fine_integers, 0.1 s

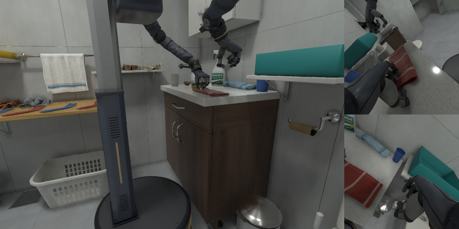R 383 -193 994, 1 9 -100, 100 -8 0, 16, tips 17 25 107, 17 68 108, 7 44 74, -10 40 66, -22 39 59. L 428 82 865, -1 -18 -98, 8 98 -18, 24, tips 17 -20 107, 16 -74 108, 6 -43 73, -10 -41 62, -22 -39 57. Base. Camera -162 -812 1000, 38 89 -26, 91 -41 -3
38306,-19297,99368,-22696,-20871,-999,1608,1734,2509,10680,1742,6842,10751,652,4392,7375,-992,3995,6614,-2152,3925,5937,42827,8173,86549,-1302,-31195,2783,2412,1670,-1977,10658,1650,-7432,10768,597,-4346,7281,-1027,-4148,6180,-2178,-3919,5658,0,0,0

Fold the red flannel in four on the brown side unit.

38315,-19311,99352,-22698,-20870,-998,1650,1763,2539,10621,1747,6829,10746,653,4394,7321,-997,4072,6590,-2133,3926,5943,42705,8389,86730,-1306,-31249,2354,2497,1660,-1880,10668,1640,-7477,10762,573,-4332,7461,-1025,-4127,6335,-2078,-3919,5858,0,0,0
